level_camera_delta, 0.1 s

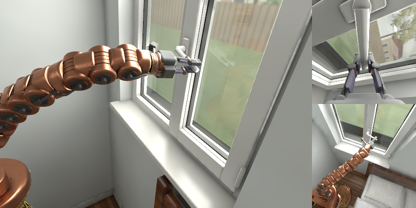R 139 182 601, 93 8 35, 19 -94 -27, 16. Camera 1716, 4 48 87, 100 -7 0

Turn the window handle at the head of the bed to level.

R502481495483500488485
